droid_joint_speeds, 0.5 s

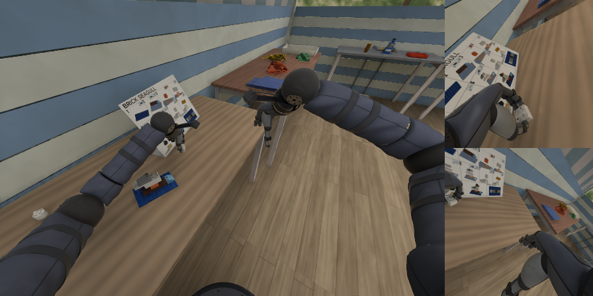R joints 86 50 -68 113 -117 90 -122, 547 -195 242, 0 0 -100, 100 0 0, 96, tips 15 -12 123, 21 106 124, 4 106 125, -13 107 122, -28 104 102. L joints 58 19 -47 80 27 -83 40, 680 118 94, 1 0 -100, -100 -2 -1, 27, tips 15 -24 124, 23 -66 125, 6 -65 126, -10 -40 59, -21 -40 54. Torso joints 602. Base. Camera 133 -9 561, 74 -8 -67, -11 -99 0

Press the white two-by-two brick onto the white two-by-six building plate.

[0.00, 0.00, 0.00, 0.00, 0.00, 0.00, 0.00, 0.00, 0.000, 0.000, 0.000, 0.000, 0.000, 0.000, 0.000, 0.000, 0.000, 0.000, 0.000, 0.000, 0.000, 0.000, 0.000, -0.18, 0.31, 0.12, 0.79, -0.10, -0.66, 0.57, 0.87, 0.000, 0.000, 0.000, 0.000, 0.000, 0.000, 0.000, 0.000, 0.000, -0.002, -0.002, -0.002, -0.001, -0.002, -0.002, 0.003, 0.000, 0.000, 0.000]
